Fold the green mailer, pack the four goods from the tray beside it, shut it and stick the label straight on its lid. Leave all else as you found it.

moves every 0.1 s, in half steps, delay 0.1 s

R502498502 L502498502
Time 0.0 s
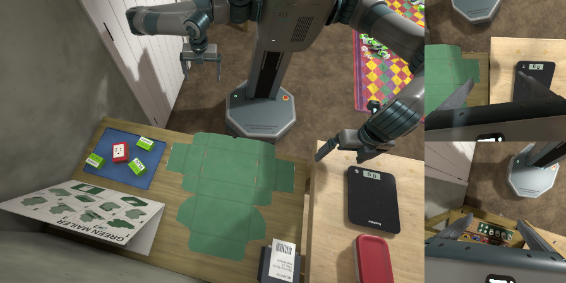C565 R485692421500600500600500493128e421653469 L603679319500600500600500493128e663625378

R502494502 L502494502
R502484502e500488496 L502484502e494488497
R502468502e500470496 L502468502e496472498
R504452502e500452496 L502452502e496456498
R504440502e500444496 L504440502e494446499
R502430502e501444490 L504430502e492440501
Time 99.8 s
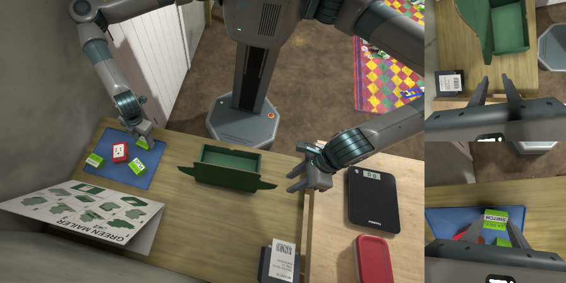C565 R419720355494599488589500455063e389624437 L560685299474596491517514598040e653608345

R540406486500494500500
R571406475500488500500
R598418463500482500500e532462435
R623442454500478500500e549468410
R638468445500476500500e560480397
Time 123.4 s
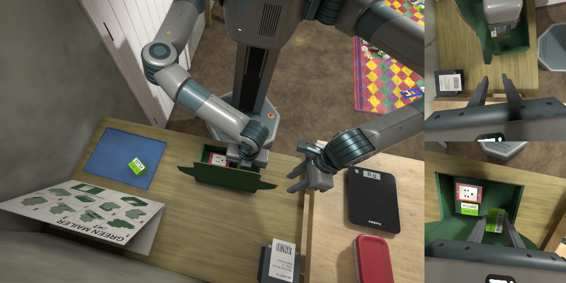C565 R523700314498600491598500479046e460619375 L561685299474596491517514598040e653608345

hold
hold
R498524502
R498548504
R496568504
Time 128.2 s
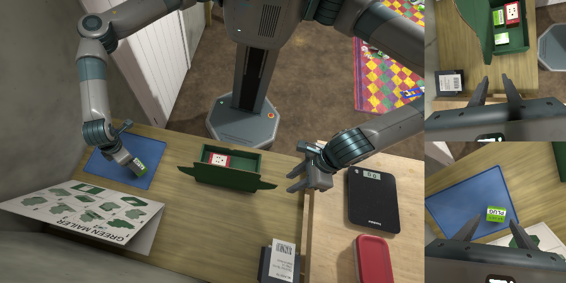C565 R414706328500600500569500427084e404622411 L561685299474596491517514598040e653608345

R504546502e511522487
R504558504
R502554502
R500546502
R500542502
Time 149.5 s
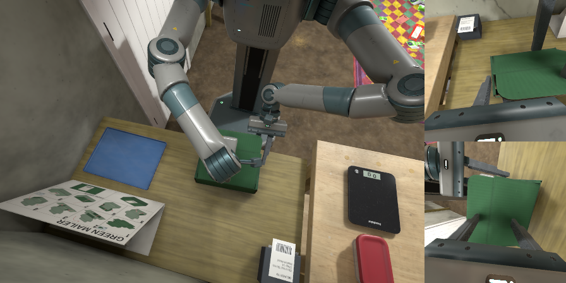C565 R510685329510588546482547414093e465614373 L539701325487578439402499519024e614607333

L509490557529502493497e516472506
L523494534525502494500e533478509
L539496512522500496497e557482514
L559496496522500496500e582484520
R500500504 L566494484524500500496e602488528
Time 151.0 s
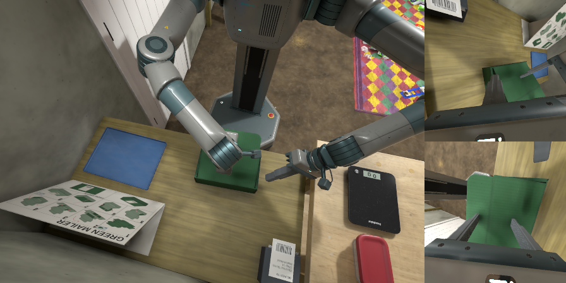C565 R511693334508592538481539410093e456615376 L543693304437577496423438515000e657617347

R501526512478500504500 L390532457519516512500
R501526512478500504500 L385536485513512507500
R501526512478500504500 L386542513
R501524512478500504500 L395548528
R501526510478500504500 L417556532
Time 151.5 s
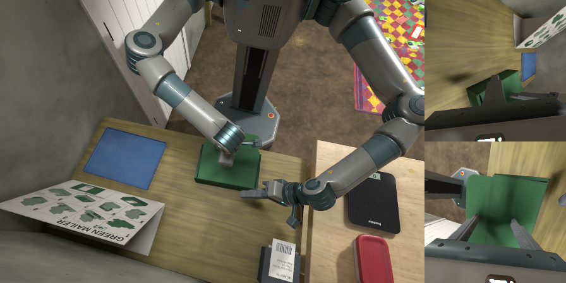C565 R511700336504597522480523405093e449612379 L519701294431571514431429514000e631632336

R501526508478500504500 L439560530
R501528506478498504500 L465550529
R500528504478498504500e489496505 L485534527
R500520504e498494502 L496518520
hold
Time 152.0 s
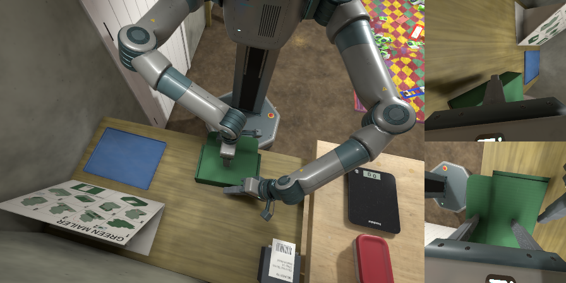C565 R511706337501600504480504402093e445610380 L506713301431571514431429514000e622638335

L499500506
hold
hold
hold
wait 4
R501508506488500503500
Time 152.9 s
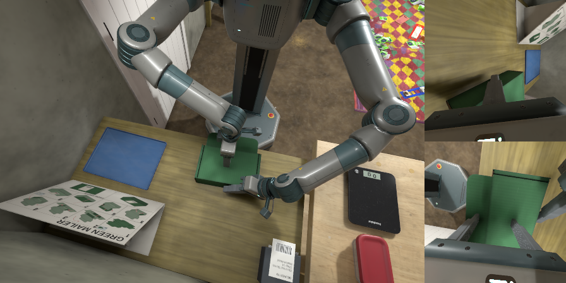C565 R511707337500600501480501402093e445608381 L507714302431571514431429514000e622639335

R503514508476498504503
R503516510465498507500
R501518508461498506500 L498496504
R500518502459498508500
R498518496461498506497
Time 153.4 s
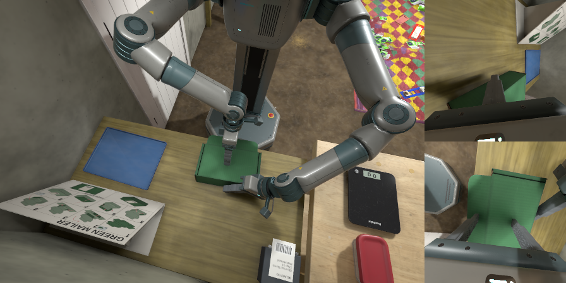C565 R512707338496598479481479404095e445604382 L506713302431571514431429514000e622639335

R497514490463498507500
R498510484467498507500 L500500500
R496508480471500505500
R494504477478500504503
R492500475
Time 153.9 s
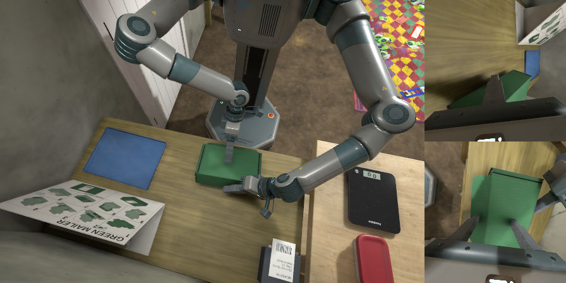C565 R512707336492590457483456412093e446604381 L506713301431571514431429514000e622639335

R492498477
R492498479
hold
R492498483502502500500
R492496481512502499495
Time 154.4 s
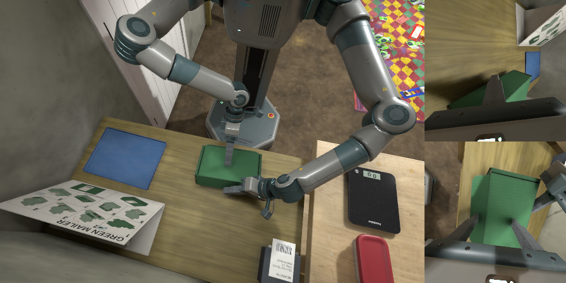C565 R512707334492589456484455412097e446604381 L507714300430571512431429514000e622638335

R492496479520502498500e502490500
R492492479520502496500e504488500
R494482481514500497500e504490500
R496472483e498488504
R494458481e495482506
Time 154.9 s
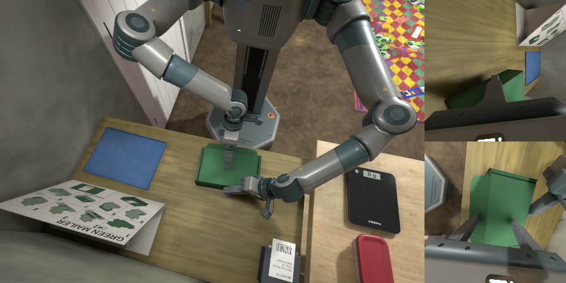C565 R511706332494596471483470406093e446601382 L507714300430571513431429514000e622638335

R494454481496502500500e497478506
R495452485
R497454490498502500496
R498462498
R499472506498500500496
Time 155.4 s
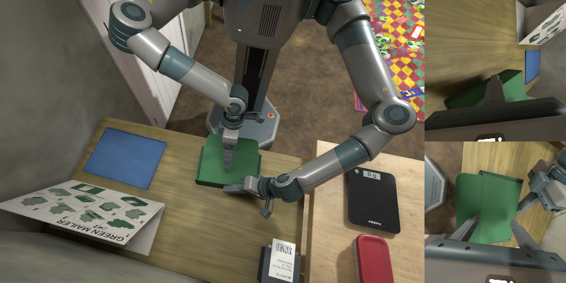C565 R510696329495595470482470406088e445596383 L506714302431571514431429514000e622638335

R500488516498500500496
R502498520500500500496
R500502516500500500496
R499500510500500500496
R500500504500500500496
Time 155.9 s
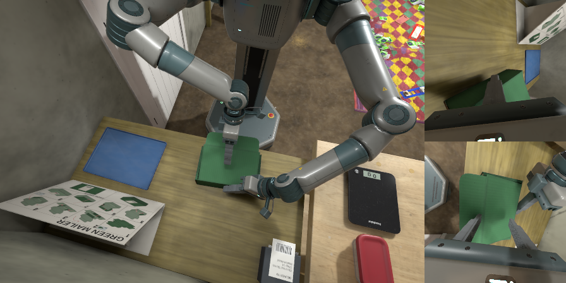C565 R511694331495595470482469406078e444594384 L506714302431571514431429514000e622638335

R498500502500500500496
R500500502500500500496
R498498502498500500496
R500498502498500500496
R498498502500500500496
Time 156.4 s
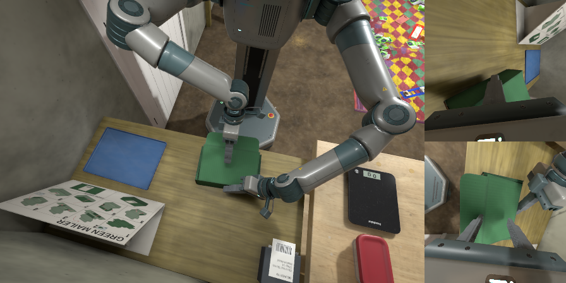C565 R511694332495595470482469407068e444594384 L506714302431571514431429514000e622638335

R498498502500500500496
R500498502500500500496
R500498502500500500496
R500498504500500500524
R499496508
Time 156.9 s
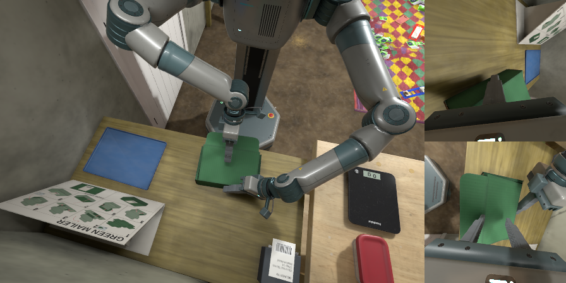C565 R511694331494595470482470406062e444594384 L506714302431571514431429514000e622638335

R501494514502500500515
R500498516510500499500
R503508514520500496500
R503518512531500495500
R501524510537498493500
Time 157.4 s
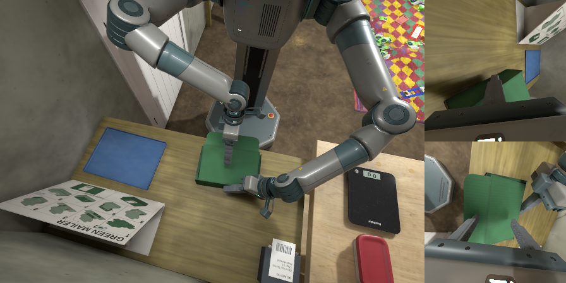C565 R511695334496597478482477404092e444594384 L507714302431571514431429514000e622638335

R501526510541498492500
R501528510541498492500
R503528510533500493500
R503530510522500496500
R501532510506500499500
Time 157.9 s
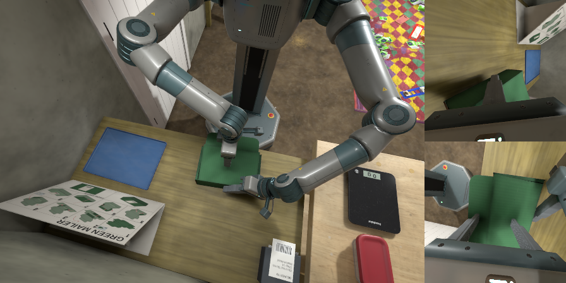C565 R512701335501600507482507402092e447605381 L506714302431571514431429514000e622638335

R499536508488500503503e498510500
R499536506473500505500e496490504
R499528506465500507500
R499520506461500506500
R498518504457500506500
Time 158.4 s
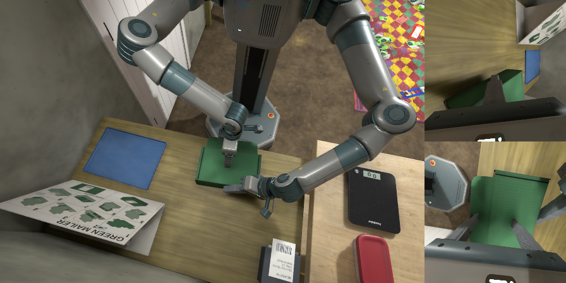C565 R512707336498600493482492402096e447605380 L507714302431571514431429514000e622638335

R498514500457500506500
R498510498459500506497
R497508492461500506500
R496508483461500506500
R494506479465500507500
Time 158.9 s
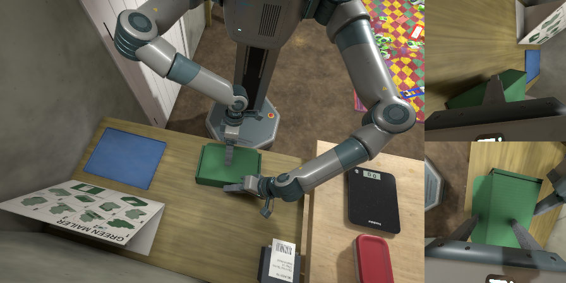C565 R512709336493592462484462409095e447601381 L507713302431571514431429514000e622639335

R493504473469500505500
R493502471475500506500
R493500471480500504500
R492500475
R492500475
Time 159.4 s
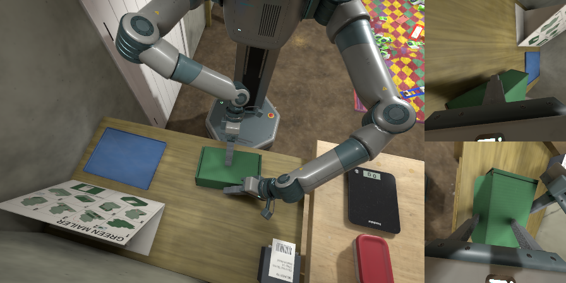C565 R512708334492587450485450415093e448603381 L507713300430571512431429514000e622638335

R492498477488502503500
hold
R492500481
hold
hold
R490494477502502500500e504492500
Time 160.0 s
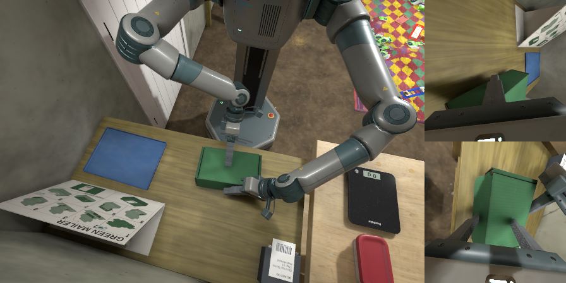C565 R512708333492586450485449415094e448603380 L507713300430571511431429514000e622638335

R490488475514502499500
R489480471520502498500
R492470475522500496500
R492464475518500496500
R494464475512502497500
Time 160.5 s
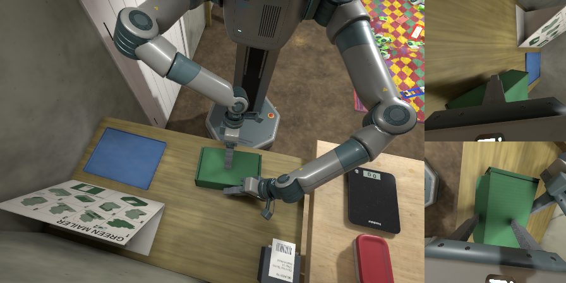C565 R511706331493593464484463408094e448598381 L507714299430571511431429514000e622638335

R493462473
R494458475
R494452477
R494452481494502499496e499474508
R495458487
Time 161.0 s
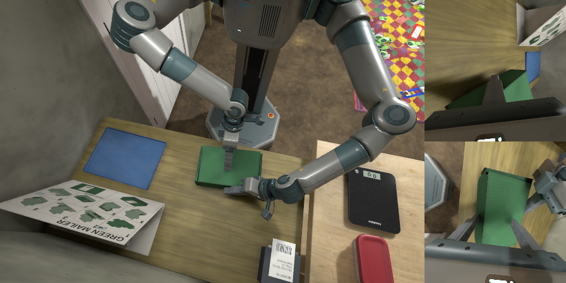C565 R511699329495596472484472405094e447594383 L507714300431571513430429514000e622638335

R496466496494502499496
R499482506
R501492510494502501496
R499498508
R499498506496500500496
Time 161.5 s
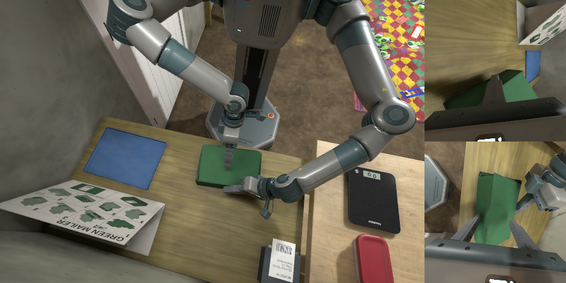C565 R511693329495596471484471406085e447590384 L506714301431571514430430514000e622638335

R498498500496500500500
R498498498496500500496
hold
R498498498498502500496
hold
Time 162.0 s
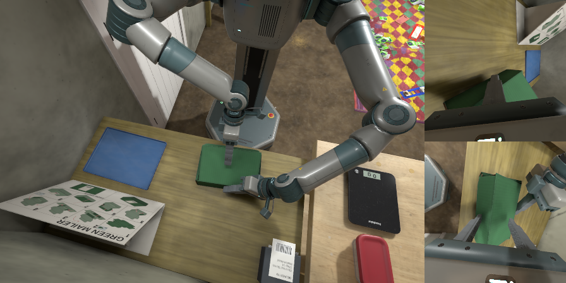C565 R511693330495595470484470406078e447590384 L507714301431571514431429514000e622638335

R498498498498500500496
hold
R496496498498500502496
hold
R496496498498502502496
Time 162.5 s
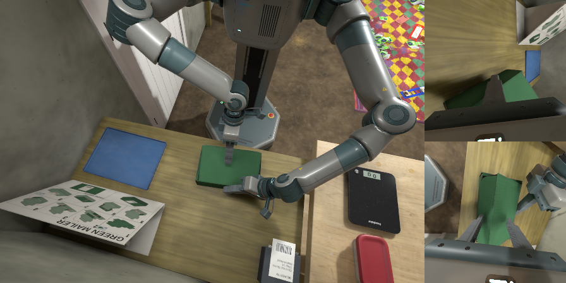C565 R511694330495595471484470406067e447590384 L507714301431571514431429514000e622638335

hold
R498498498496500500496
hold
R498498498498500500497
hold
